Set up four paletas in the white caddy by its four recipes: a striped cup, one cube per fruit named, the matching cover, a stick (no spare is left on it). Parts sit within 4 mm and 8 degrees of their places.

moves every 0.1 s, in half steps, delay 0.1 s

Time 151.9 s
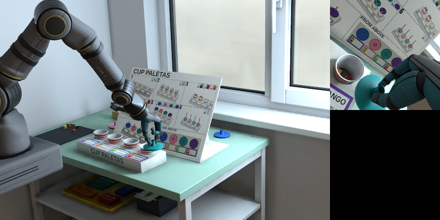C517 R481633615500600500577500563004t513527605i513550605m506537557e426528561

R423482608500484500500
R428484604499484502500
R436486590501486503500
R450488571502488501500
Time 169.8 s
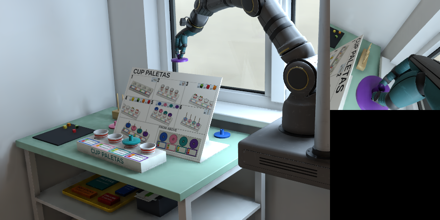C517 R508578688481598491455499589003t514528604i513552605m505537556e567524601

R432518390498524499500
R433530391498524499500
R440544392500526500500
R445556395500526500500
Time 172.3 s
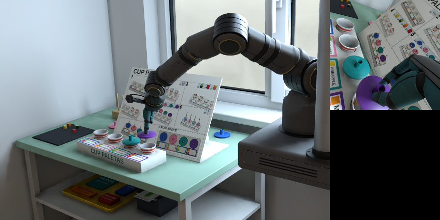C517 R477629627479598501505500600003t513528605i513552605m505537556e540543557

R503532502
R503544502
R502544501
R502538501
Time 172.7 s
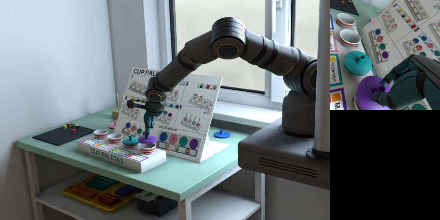C517 R477634627479598501505500600003t513528605i513552605m505537556e539545557

R502530501
R502518501
hold
hold
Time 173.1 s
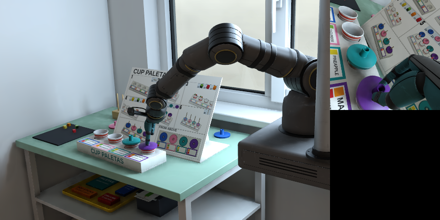C517 R477639627479598501505500600003t513528605i513552605m505537556e537549557

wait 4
R502502501
hold
hold
hold
Rt501502500i500498500
Rt499500500i500499500
Rt500499500i500501500
Rt500498500i500502500
Rt500498500i500502500
Rt500497500i500503500
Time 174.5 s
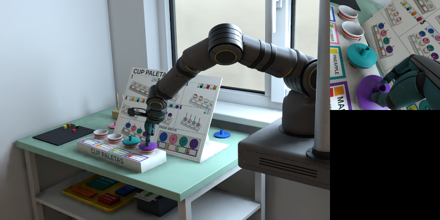C517 R478640627479598501505500600006t513526605i513554605m505537556e537549557

Rt500494500i500503500m500500502
Rm500501503
Rm500501503
Ri499501500m500500502
Rm500500502
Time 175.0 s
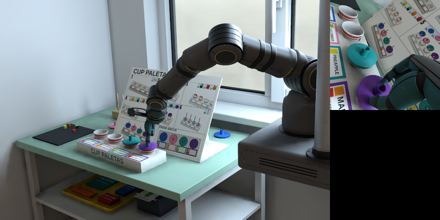C517 R478640627479598501505500600014t513521605i513557605m505537559e537549557

Rm500500502
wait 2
R506466506t500499500i500501500m500500501
R514432511
R534402521501492498500
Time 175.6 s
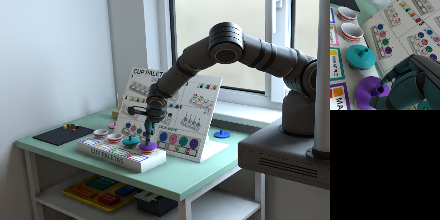C517 R478638627479598501505500600014t513521605i513558605m505537561e537548557

R554394531500482496500
R570394543501472494500
R577398547502464492500
R583402549504460490500
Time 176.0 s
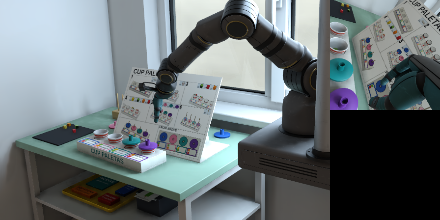C517 R487618633481598499493499600015t513520605i513559605m505537562e547533560

R584404550504458490500
R586406551504458490500
R587406554504460490500
R587408556504460490500
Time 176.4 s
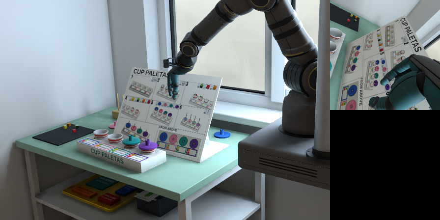C517 R502601642487599498468498595015t513520605i513559605m505537562e565518570

R588412559504458490500
R588416564504458490500
R590424567504458490500
R590436575504458490500
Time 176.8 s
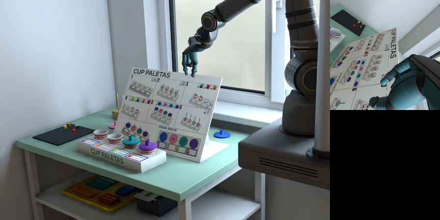C517 R518586652493600498445498584015t513520605i513559605m505537562e586511579

R590450583504458490500
R586478593504460493500
R579512596504464493500
R567556586505474496500
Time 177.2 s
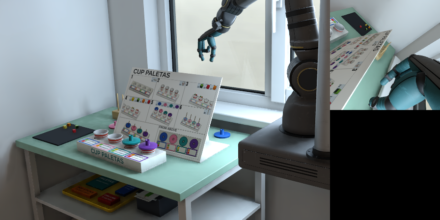C517 R534578667499600498427500568015t513520605i513559605m505537562e586512581

R553590570
R537616551
R526626535500500500500e452538562
R517634522e458542561
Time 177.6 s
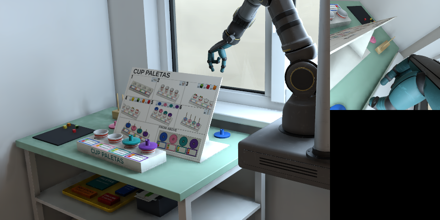C517 R543594679500600500421500561015t513520605i513559605m505537562e574517592

R511636516e464546562
R509636512e472550565
R510636511e475556564
R506634509e477562564
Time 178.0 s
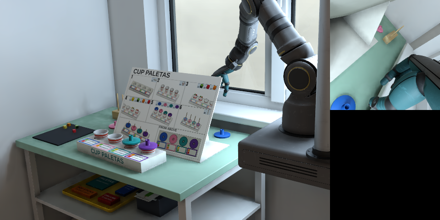C517 R545618682500600499421501561015t513520605i513559605m505537562e567525603

R505628508e481566561
R504608505e485560552
R503586502
R502552501
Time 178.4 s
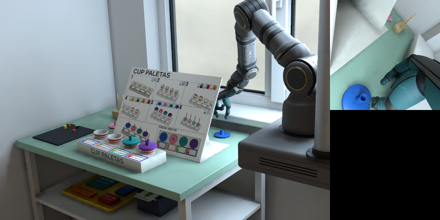C517 R547640683500600499421501561015t513520605i513559605m505537562e563536614

hold
hold
R500500500
hold
R500502500
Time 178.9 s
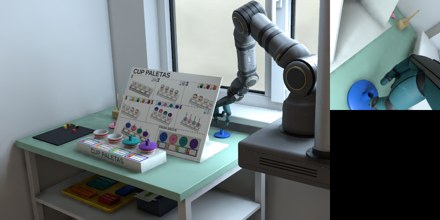C517 R547645683500600500421500561015t513520605i513559605m505537562e562540617

R500518500
R499534502
R499542502
R499538502
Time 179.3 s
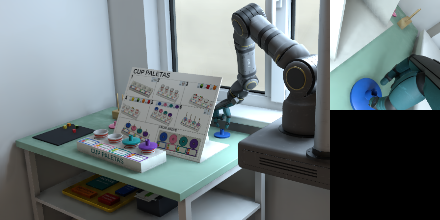C517 R547648683500600500421500561015t513520605i513559605m505537562e562542618

R500524500502500501500
hold
R500502500
hold
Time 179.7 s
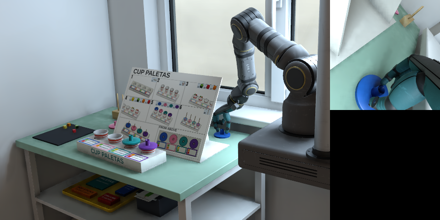C517 R546653683500600500421500561015t513520605i513559605m505537562e562546620

hold
Rt500506500i500495500
hold
Rt500506500i500495500
Rt499505500i500494500
Rt500502499i500497499
